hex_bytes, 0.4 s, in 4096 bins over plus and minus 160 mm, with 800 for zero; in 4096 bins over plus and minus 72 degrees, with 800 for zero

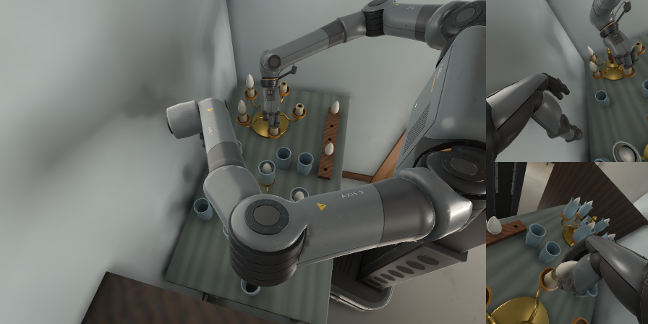R 49 838 687, 0 100 2, -4 2 -100, 26, tips 16 24 123, 25 68 125, 6 66 123, -13 41 59. L -170 654 497, 0 100 0, 19 0 -98, 76, tips 16 0 124, 28 -93 125, 6 -93 125, -13 -40 67. Base. Camera 1018, -7 86 51, 100 8 0

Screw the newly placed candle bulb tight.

7FA7E480E80C806C87E298008008008008008008008008007FF80C7F680080080080080080035A800800800800800800800800800800800800800800800
